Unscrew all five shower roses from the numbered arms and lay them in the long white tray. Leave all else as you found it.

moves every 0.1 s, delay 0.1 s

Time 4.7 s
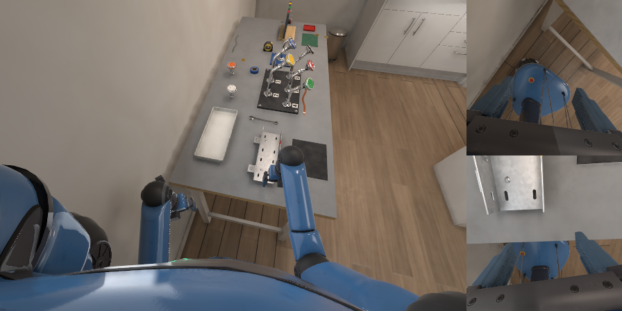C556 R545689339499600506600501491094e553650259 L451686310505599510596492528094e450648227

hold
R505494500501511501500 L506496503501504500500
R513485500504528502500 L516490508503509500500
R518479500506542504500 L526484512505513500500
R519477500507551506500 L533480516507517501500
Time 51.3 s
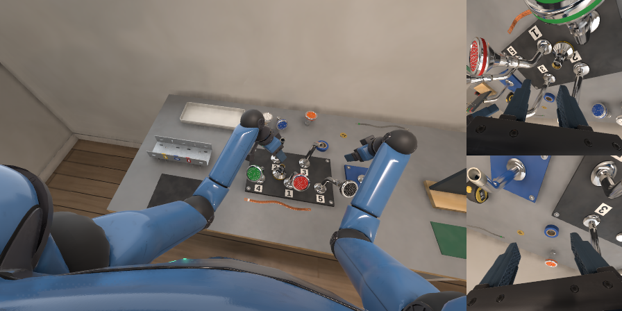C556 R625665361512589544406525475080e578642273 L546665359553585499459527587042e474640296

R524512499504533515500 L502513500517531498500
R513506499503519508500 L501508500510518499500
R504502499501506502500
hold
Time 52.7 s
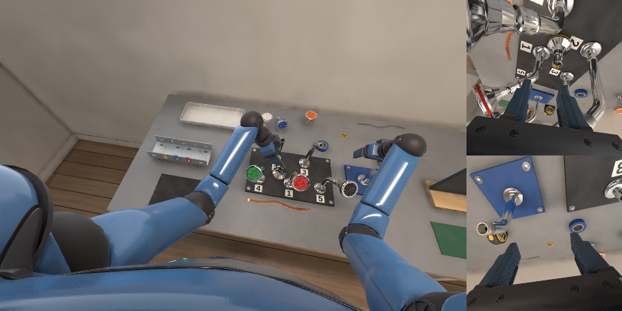C556 R635670361513590542403503524080e583640274 L547671359553584492504506600042e474639297

L505522501501500499500
L507529502
L508530504
L509529505
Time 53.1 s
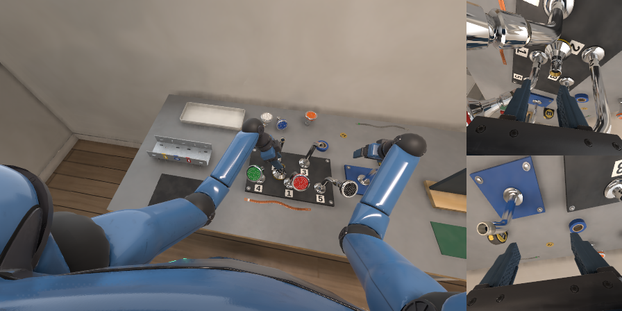C556 R635670361513590542403503524080e583640275 L549681360554584493504506600042e475639297

L510528506
L510526505
L509522504
L508518504
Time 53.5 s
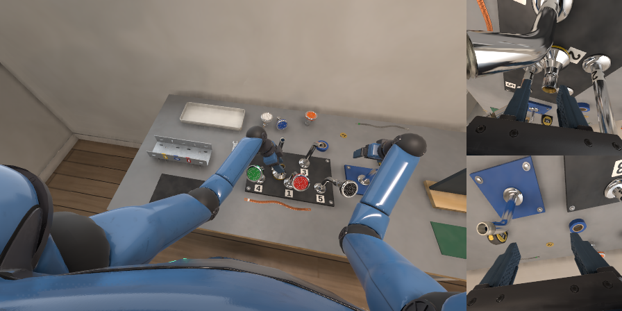C556 R635670361513590542403503524080e583640274 L554693362554584493504506600042e478637300

L507514504
L506510503
L504507501
L502504500
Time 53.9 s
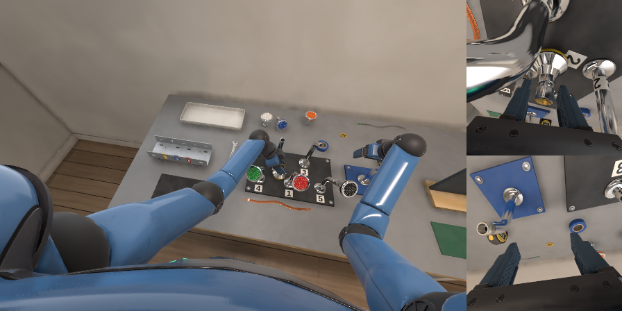C556 R635670361513590542403503524080e583640274 L557699364554584493504506600042e481633303

L500501500
hold
L500499500500500500472
hold
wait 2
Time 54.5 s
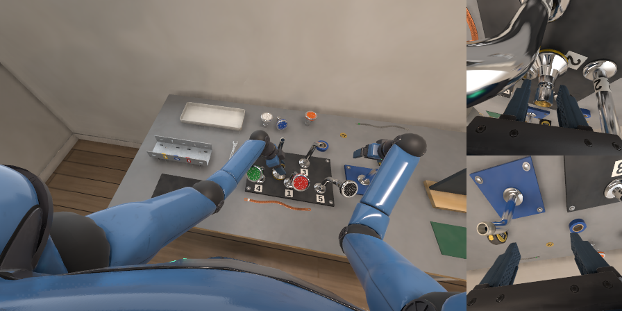C556 R635670361513590542403503524080e583640274 L557699364554584493504506600042e481633304

hold
hold
hold
hold
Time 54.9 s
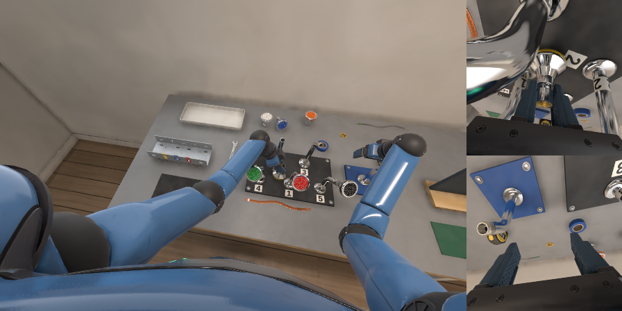C556 R635670361513590542403503524080e583640275 L557699364554584493504505600025e481633304

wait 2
L497496499
L494491497
L492484496
L491478495
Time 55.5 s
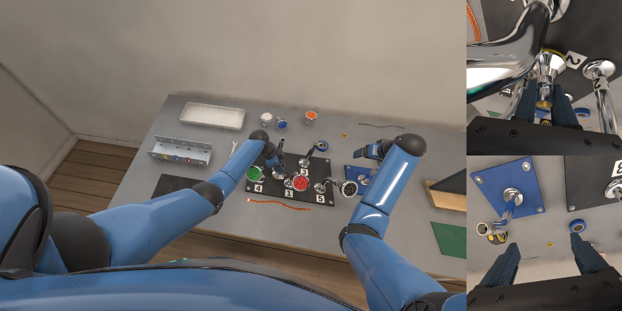C556 R635670361513590542403503524080e583640274 L556698363554584493504506600025e480634302

L488473494
L486469493
L486466491
L486463490
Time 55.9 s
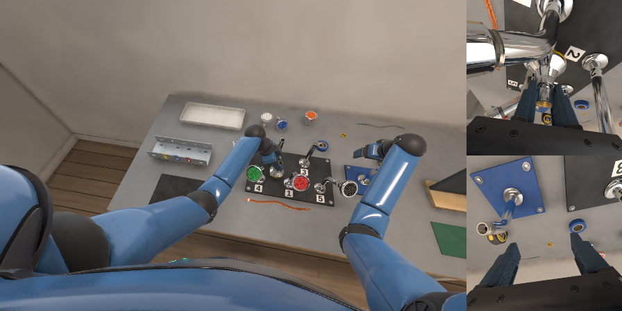C556 R635670361513590542403503524080e583640274 L551686361554584493504505600025e476638298

L488459492
L491457493
L495455494
L495456497502502500500
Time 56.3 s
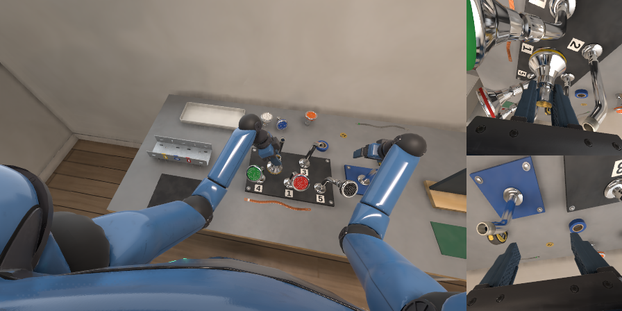C556 R635670361513590542403503524080e583640274 L545669357554584493504505600025e473640295

L484461503512510502500
L470470509524518504500
L460481514533523507500
L455490518537525511500
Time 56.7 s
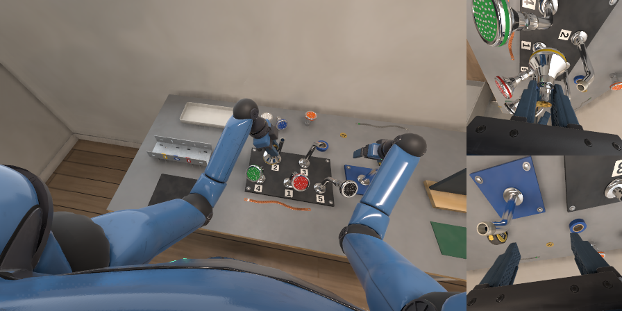C556 R635670361513590542403503524080e582640274 L538653358551586502518487597025e472640296

L453496521539524516500
L454500523539523520500
L454502524536523524500
L454502523533523526500
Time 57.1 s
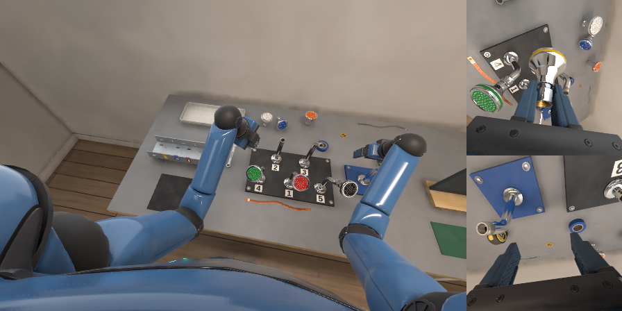C556 R635670361513590542403503524080e583640274 L516650368536584540562447558025e464647285

L454502522530524527500
L454502520525524528500
L462500516517523524500
L472499511509520518500
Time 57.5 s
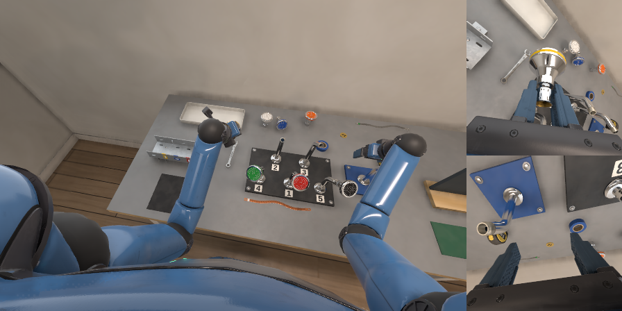C556 R635670361513590542403503524080e583640274 L498651376524576560591460514025e458650278

L485500506504511510500
L495500502502503504500
hold
hold
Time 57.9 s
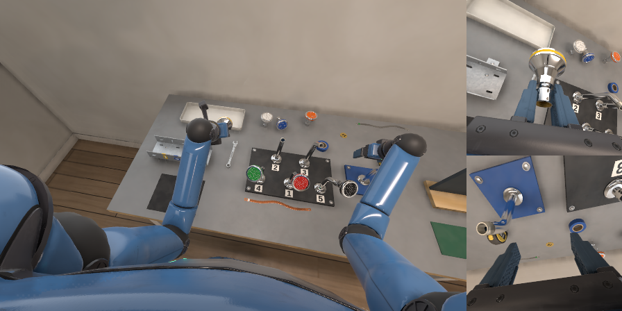C556 R635670361513590542403503524080e583640274 L490651379522575563597476494025e456650278

B500500501
B504500508
B510501521
B517502535
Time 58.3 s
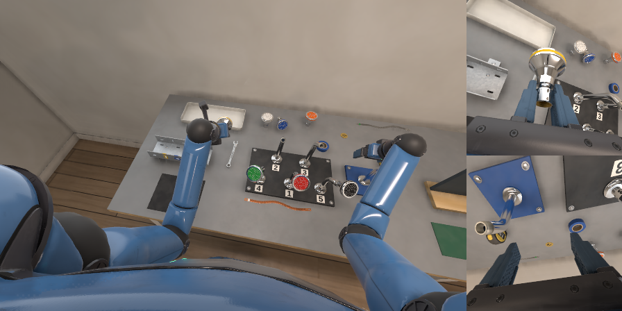C556 R635670361513590542403503524080e583640275 L490651380522574563597477494025e456650279

B523503547
B527504556
B529504562
B530504564
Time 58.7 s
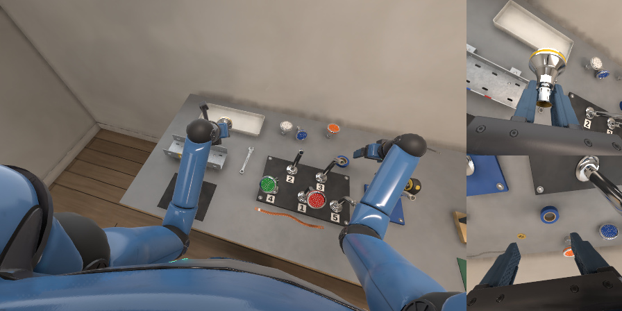C556 R635670361513590542403503523080e582640275 L490651380522575563597477494025e456650278

B529504561
B526504555
B521503546
B515502534
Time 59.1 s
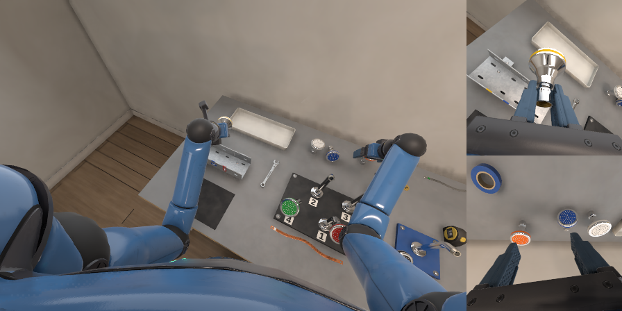C556 R635670361513590541403503524080e582639276 L490651379522575563597476494025e456650278

B509501519
hold
hold
hold
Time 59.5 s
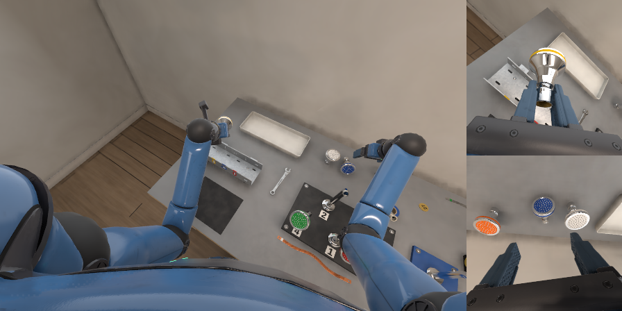C556 R635670361513590541403504524080e583639274 L490652379522575563597476494025e457650277

hold
hold
hold
R500512503500500500496
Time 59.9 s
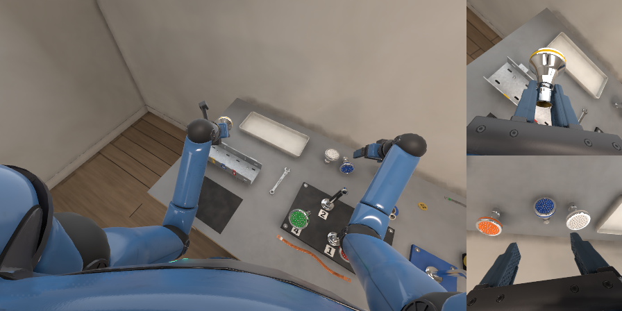C556 R635670361513590542403503524080e583640274 L490651379522575563597477494025e456650278

R501525504
R501538504501501501500
R501546506501502501500
R501549508501502500500
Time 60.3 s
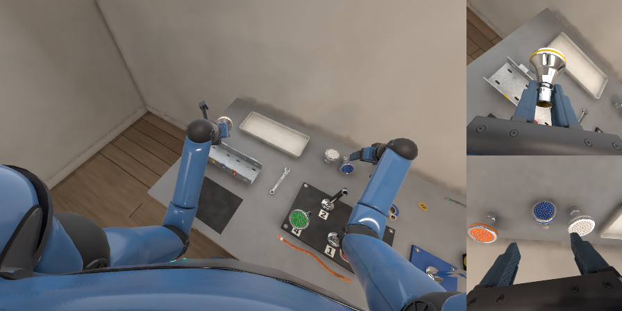C556 R636680363513590542403502524078e582640274 L490651379522575563597476494025e456650278

R501548510502502500500
R502543511502502500500
R502536511501502500500
R502527511501502501500
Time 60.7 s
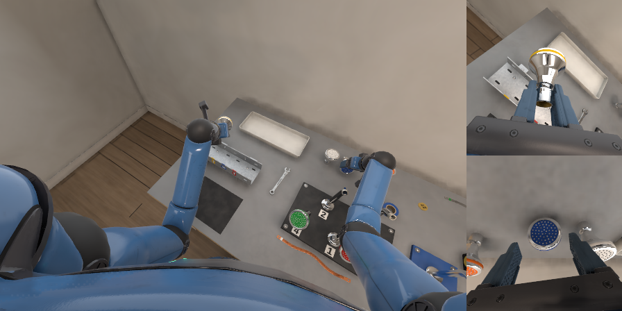C556 R636703368513589543404501527076e584637278 L490651379522575563597476494025e456650278

R502520510
R501513507
R500508504
R500503501500501500500
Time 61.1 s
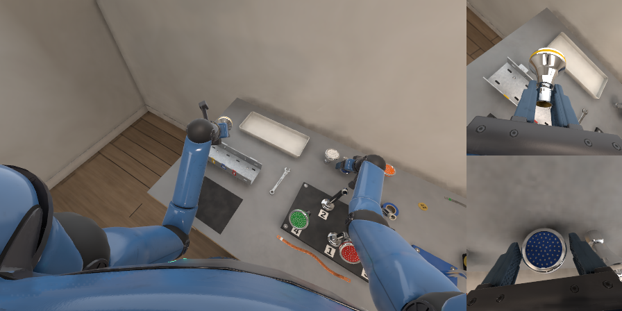C556 R637711371513589543404500529076e587633283 L490651379522575563597477494025e456650278

R500500500
hold
R500499500500500500478
hold
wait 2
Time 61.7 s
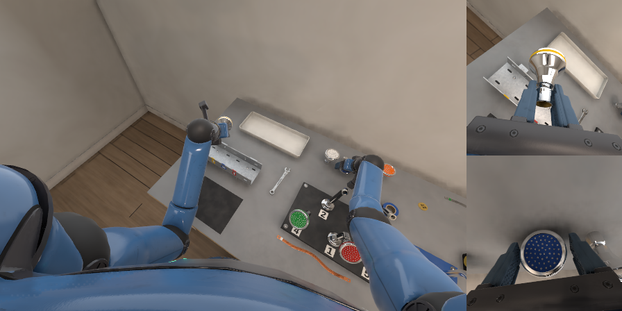C556 R637712372513589543404500530076e587632284 L490651379522575563597476494025e456650278

hold
hold
hold
hold
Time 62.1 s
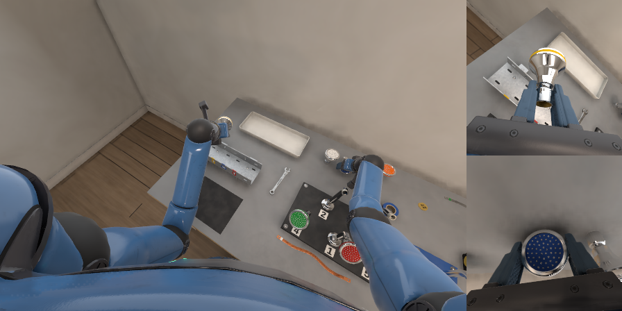C556 R637712372514589543404500530064e587632284 L490651379522575563597476494025e456650278

R500494497 L505498508501500501500
R499486494 L510497516501501501500
R497477491 L512497519502501502500
R496469487 L511497519502501502500
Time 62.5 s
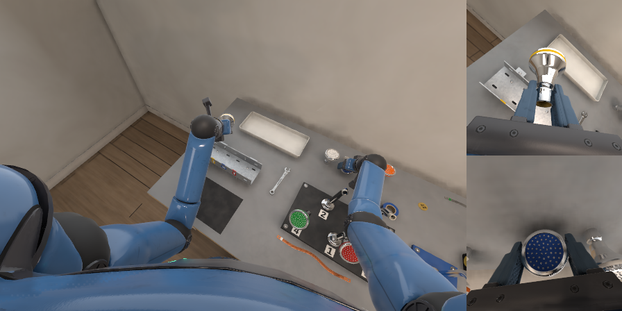C556 R637708370513589543404500530064e586634281 L493651384521574563597478493025e458649281

R495462484 L511496518502501502500
R493458484 L511495518502501502500
R486456493500499500500 L511496518503501502500
R478457506 L511496518503501502500
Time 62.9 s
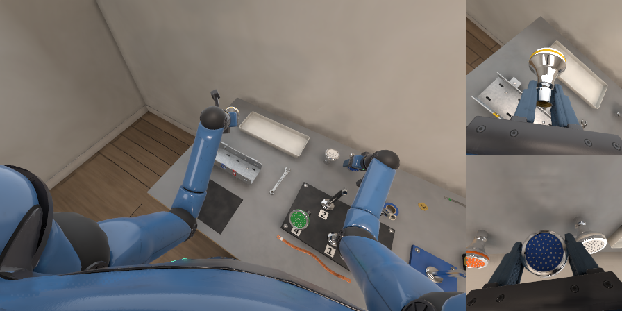C556 R634691364514589543404500530064e581641273 L498649393520573565598482491025e461646289

R470462517499499499500 L511497519502501502500
R465468524 L511497519502500503500
R461473527500500499500 L511497519503500503500
R460476528 L511496519503501502500
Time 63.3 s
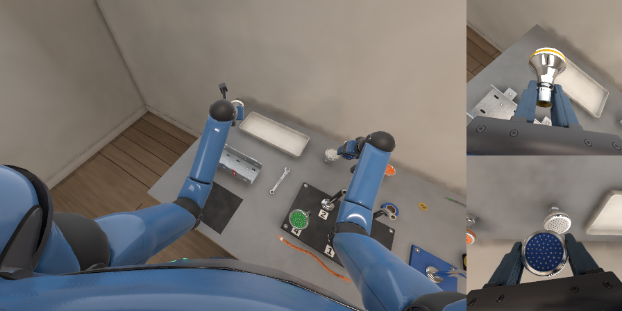C556 R620676371514589543404502529064e577641276 L503648401517572567598486490025e465643295

R460477528 L511496518502501502500
R460479528500501500500 L511496518502501503500
R460480529500501499500 L512496519503501503500
R460480529500501499500 L511496519503501502500
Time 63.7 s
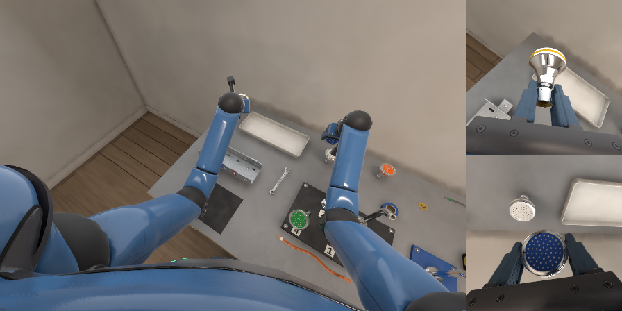C556 R603666384516589543405502530064e571637285 L508647410515571569599490488025e469638301

R460480530500501500500 L511496518502501502500
R460480530500502501500 L511496518502501503500
R460480529 L511496518502501503500
R460479528501502500500 L512496518502502502500
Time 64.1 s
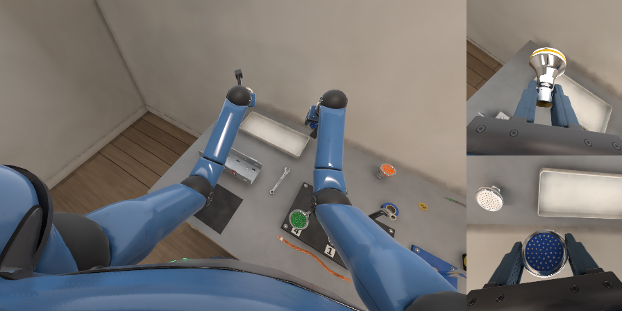C556 R585658397517589542405503532064e565630296 L514646418513569571599495486025e473633307

R461479527501503501500 L512496518502502502500
R464480525501503502500 L511496518501501502500
R471483520501503501500 L511497518501501502500
R479487514501503501500 L511497516501502502500
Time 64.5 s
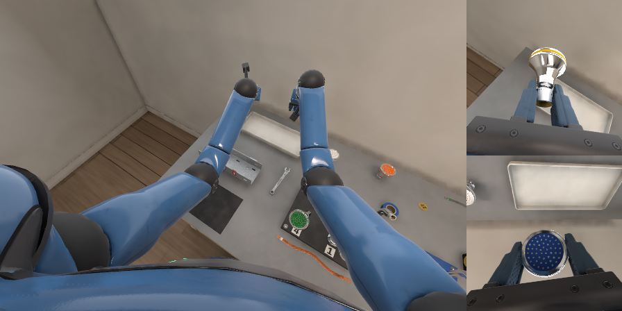C556 R569649409517589542407501536064e558619306 L519645427513568572599498484025e477626314

R489492507 L507497509
hold
hold
R500498499 L499499499
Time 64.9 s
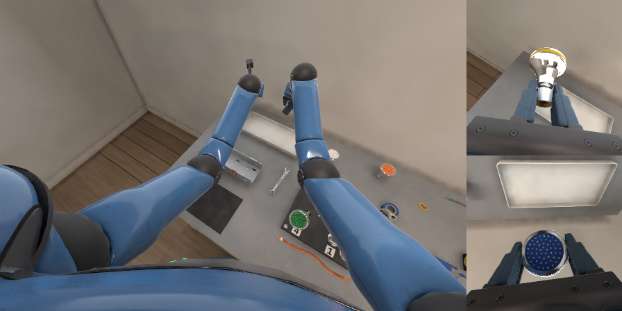C556 R565647412518589542408500538064e555615310 L521645430513568572598500483025e479622318

hold
B503508494
R500500499 B508521484
B513535474
